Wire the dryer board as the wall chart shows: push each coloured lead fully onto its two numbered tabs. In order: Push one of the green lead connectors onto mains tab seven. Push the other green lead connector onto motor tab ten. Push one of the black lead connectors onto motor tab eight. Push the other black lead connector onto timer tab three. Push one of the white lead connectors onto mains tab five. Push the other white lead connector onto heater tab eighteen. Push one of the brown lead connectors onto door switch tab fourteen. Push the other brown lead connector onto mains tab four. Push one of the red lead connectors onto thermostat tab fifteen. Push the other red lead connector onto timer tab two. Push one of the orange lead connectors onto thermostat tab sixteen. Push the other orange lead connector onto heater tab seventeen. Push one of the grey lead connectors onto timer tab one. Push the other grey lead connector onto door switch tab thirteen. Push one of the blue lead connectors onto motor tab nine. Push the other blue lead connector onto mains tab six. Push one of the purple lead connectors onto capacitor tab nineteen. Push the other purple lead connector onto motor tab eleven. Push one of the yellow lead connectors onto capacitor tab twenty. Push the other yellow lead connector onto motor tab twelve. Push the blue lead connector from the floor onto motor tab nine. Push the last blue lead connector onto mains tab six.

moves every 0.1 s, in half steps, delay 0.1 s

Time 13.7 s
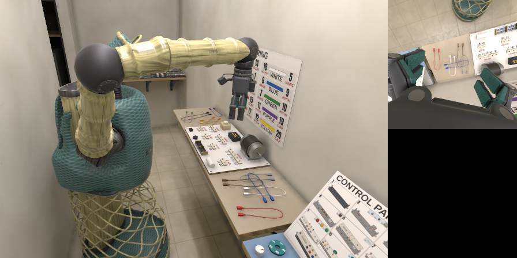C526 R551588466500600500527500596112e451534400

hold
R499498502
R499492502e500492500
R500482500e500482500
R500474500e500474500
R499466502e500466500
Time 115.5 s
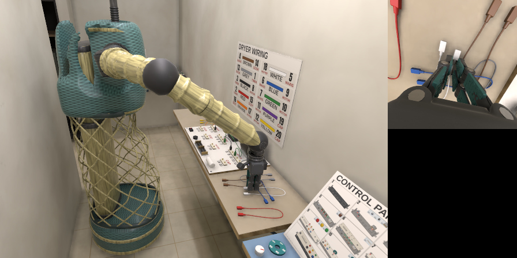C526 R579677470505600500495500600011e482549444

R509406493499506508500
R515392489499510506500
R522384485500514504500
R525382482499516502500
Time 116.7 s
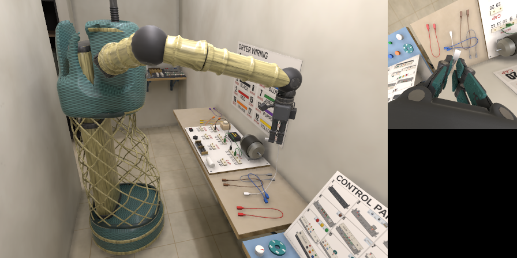C526 R591608461500600501545500589011e474524445

R502430501499604502500
R501442503500604500500
R499450502500602500500e496458515
R497456501499602502500e499460517
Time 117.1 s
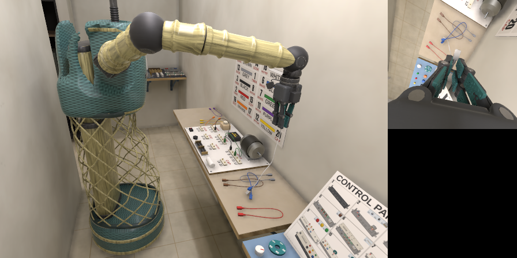C526 R592592461500600501594500533011e473516447

R499458502499602502500e499466517
R501462503500604500500
R501464503500604500500
R499466502500604500500
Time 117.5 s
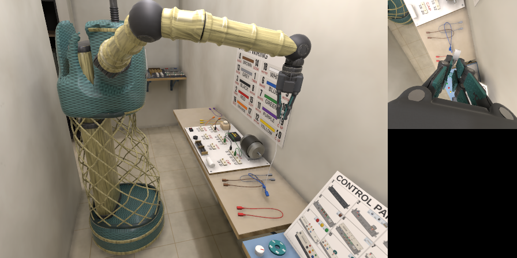C526 R592583461500600501590500457011e473508451

R497468501500604500500
R499468502499606502500
R501468503499608502500e502458527
R501470503500610500500e501456529
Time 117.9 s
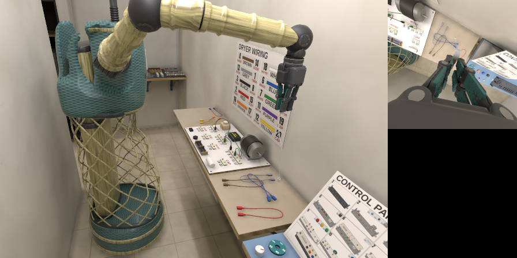C526 R592576460500600501533501406011e472501455

R499468502498608499500
R497468501500606500500
R499470502500594500500
R499478502500578500500
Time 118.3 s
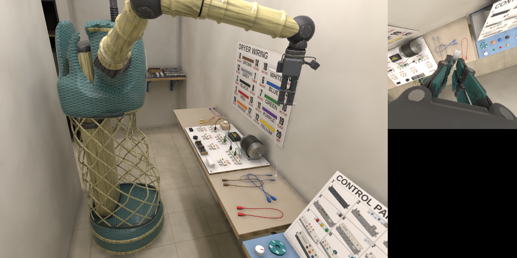C526 R592569460501600500454500411011e472492460

R499484502500558500500
R498488504499538502500
R499494502499522502500
hold
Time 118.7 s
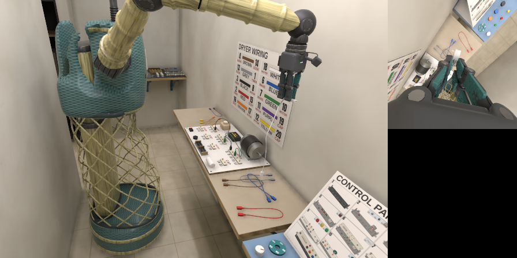C526 R592566461500600500419500441011e473488464

hold
hold
hold
R498498504
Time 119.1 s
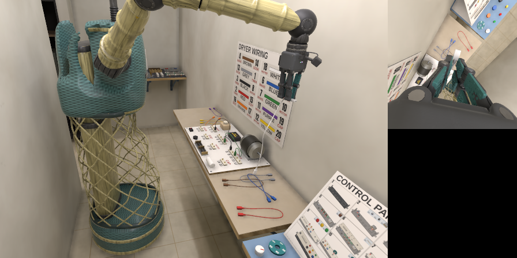C526 R592566460500600500417500444011e473488465

hold
hold
hold
hold
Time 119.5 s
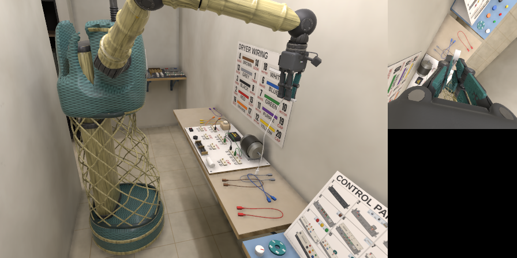C526 R592566461500600500417500444011e473487465

hold
hold
hold
hold
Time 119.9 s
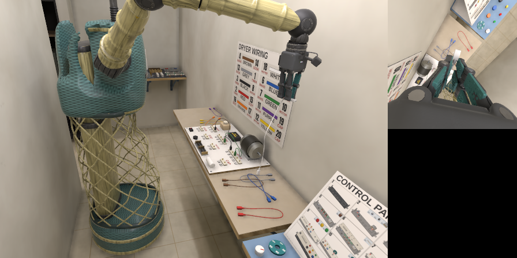C526 R592566461500600500417500444011e473487465

hold
hold
hold
hold
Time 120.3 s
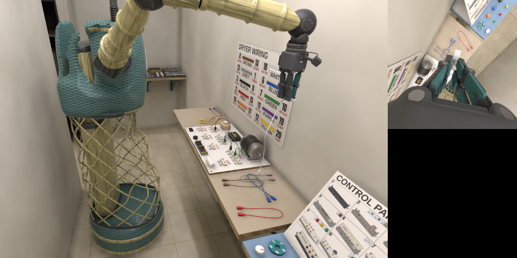C526 R592566461500600500417500444011e473487465

hold
hold
hold
hold
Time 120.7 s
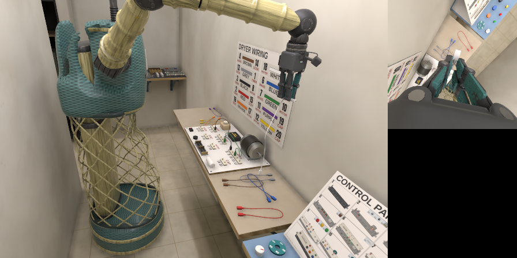C526 R592566461500600500417500444011e473487465

hold
hold
hold
hold
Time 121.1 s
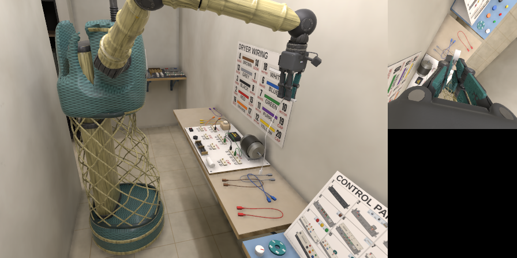C526 R592566461500600500417500444011e473487465

hold
hold
hold
hold
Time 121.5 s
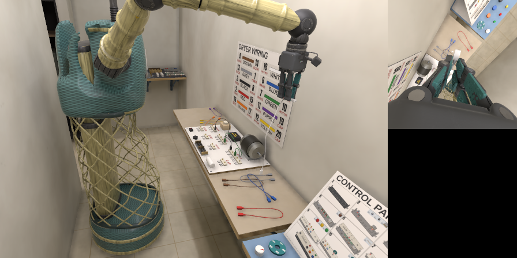C526 R592566461500600500417500444011e473487465

hold
hold
hold
hold
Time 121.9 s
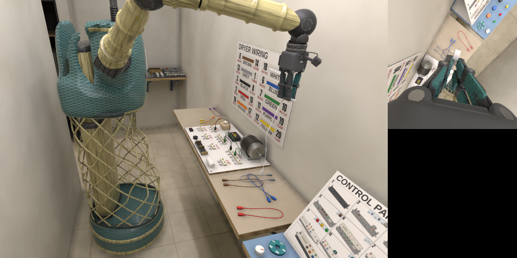C526 R592566461500600500417500444011e473487465

hold
hold
hold
hold
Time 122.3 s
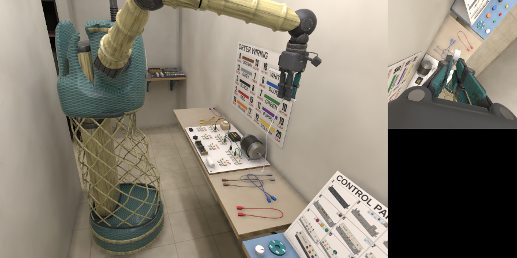C526 R592566461500600500417500444011e473487465

hold
hold
R497498507
R494498513
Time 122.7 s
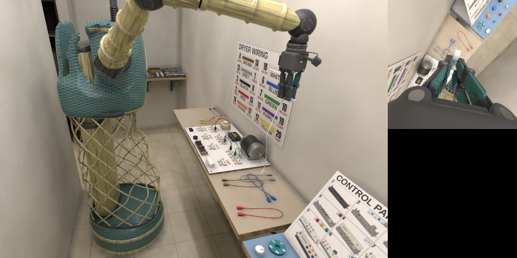C526 R592566461500600500417500444011e473487465

R490498524500496500500
R488498534500494500500
R485498546501494498500
R479498559500492500500e483478508
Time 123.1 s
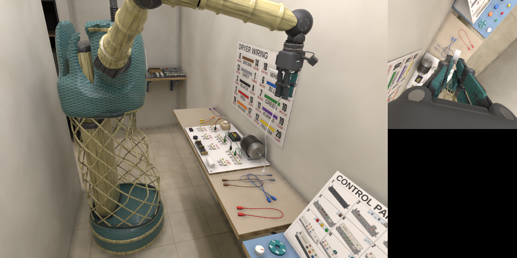C526 R590566465500600500419500442011e471486465

R473498569500492500500e482474512
R469496578500492500500
R464498589500490500500
R460498598502490501500
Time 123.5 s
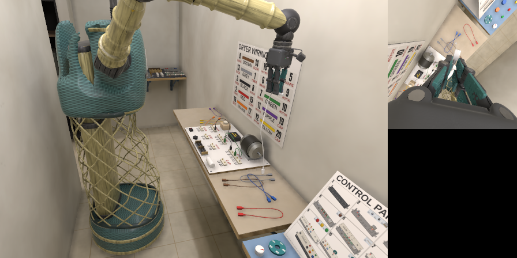C526 R585566479501600499422500437011e467481467

R453500610502490501500
R450498622500490500500
R444496630500492500500
R441496638502492501500
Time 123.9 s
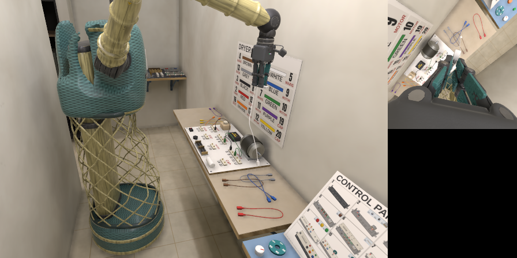C526 R575566502501600499427500431011e463474471

R439498637501494503500
R437500636501496503500e498458551
R437500636502496501500e498456556
R437500636e506476537
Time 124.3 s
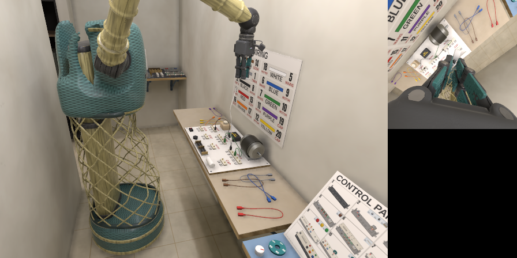C526 R562566532501600499430500428011e462465481

R434498639e513488530
R436500634e521496527
R436500634e527494533
R435500637e530488548
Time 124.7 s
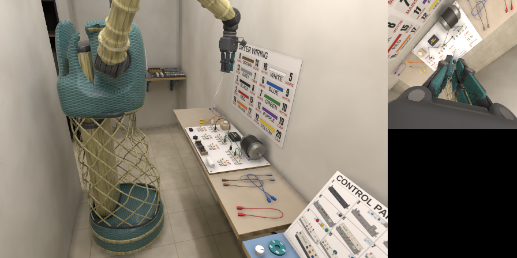C526 R548566561501600499431500427011e464461489

R434500639e538494549
R436500638e534490563
R437504636e532484577
R437506636e543496573
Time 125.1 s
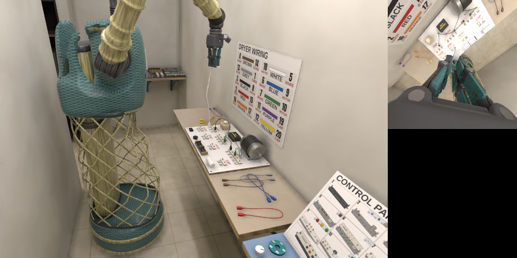C526 R534566591501600499431500427011e471457502

R436506638e541496583
R438510634
R440512629
R442512625e531500596
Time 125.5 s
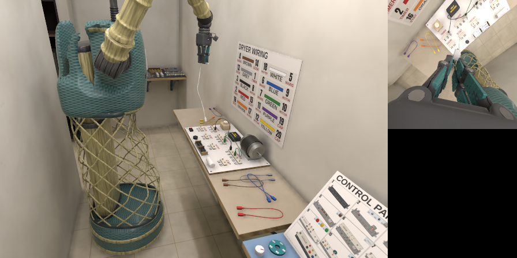C526 R521568619501600499431500427011e477454522

R448512615e540514578
R456512603e530512578
R461512590
R462510584
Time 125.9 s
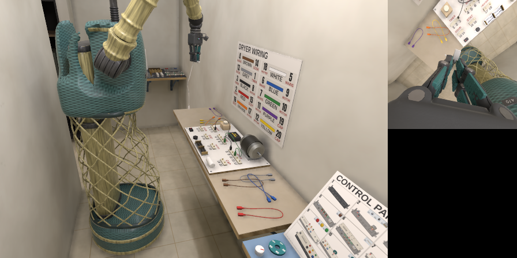C526 R510571644501600499431500427011e483455542

R467512573
R475512559
R481510544
R485506535
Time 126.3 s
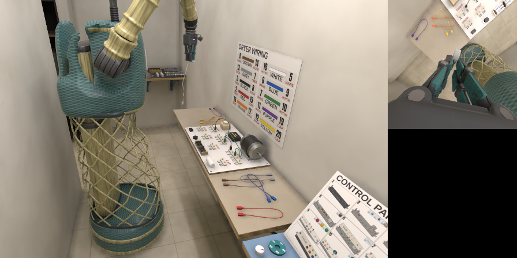C526 R502573659501600499431500427011e484455557

R490504524
R491504516
hold
hold
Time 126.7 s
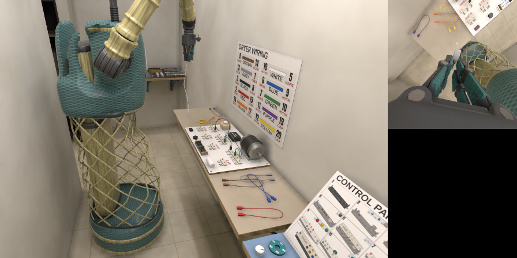C526 R500574665501600500431500427011e484455563

hold
hold
hold
hold
